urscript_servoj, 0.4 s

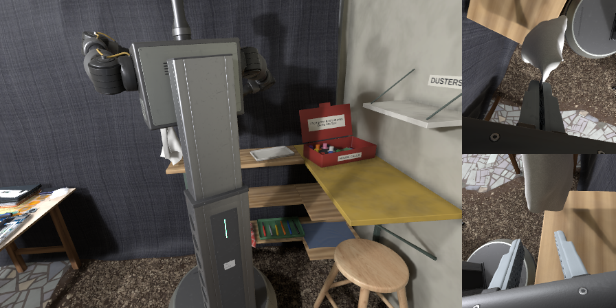R joints 72 45 -110 121 -22 -13 64, 406 -94 159, 10 70 -71, 99 -13 1, 39. L joints 111 10 -109 108 -70 14 86, 469 70 311, 0 1 -100, -98 20 0, 3. Torso joints 838. Base. Camera -852 237 548, 86 -36 -36, -42 -91 -8
servoj([1.2643, 0.7898, -1.9138, 2.1192, -0.3875, -0.2239, 1.1134]) # right
rq_move(164) # right
servoj([1.9311, 0.1660, -1.9001, 1.8911, -1.2141, 0.2516, 1.5047]) # left
rq_move(249) # left
set_torso([0.838])
set_base([0.000, 0.000, 0.0000])

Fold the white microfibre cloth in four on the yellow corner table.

servoj([1.1533, 0.9214, -1.8824, 2.1295, -0.1975, -0.0883, 0.9593]) # right
servoj([2.0209, 0.1672, -1.8826, 1.9127, -1.2097, 0.3408, 1.5584]) # left
rq_move(251) # left
set_base([0.000, 0.000, 0.0006])
